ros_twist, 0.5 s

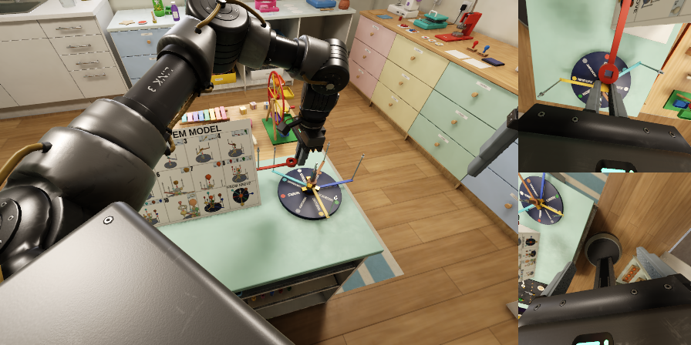R 441 -120 471, 0 0 -100, 0 -100 0, 110. L 585 237 195, -7 5 -100, 64 77 -1, 15. Base. Head 36 48. Camera 114 47 682, 54 39 -74, 59 -81 0

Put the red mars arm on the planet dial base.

right_twist: {linear: {x: 0.000, y: 0.000, z: 0.000}, angular: {x: 0.00, y: 0.00, z: 0.00}}
right_gripper: {position: 0.110}
left_twist: {linear: {x: 0.124, y: -0.094, z: -0.019}, angular: {x: 0.01, y: 0.00, z: 0.02}}
left_gripper: {position: 0.007}
cmd_vel: {linear: {x: 0.000, y: 0.000}, angular: {z: 0.000}}
head: {pan: 0.00, tilt: 0.00}
